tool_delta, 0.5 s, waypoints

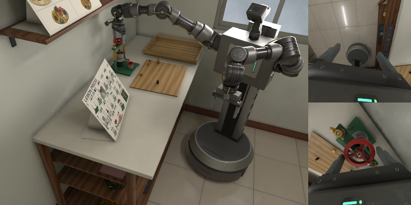R -214 774 1694, 0 100 0, -64 0 77, 96. L 380 767 931, 0 100 0, -79 0 61, 110. Base. Camera 1001, 3 62 78, 100 -5 0

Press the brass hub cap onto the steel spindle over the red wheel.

R498493465500500500500 L500500500 B500500500
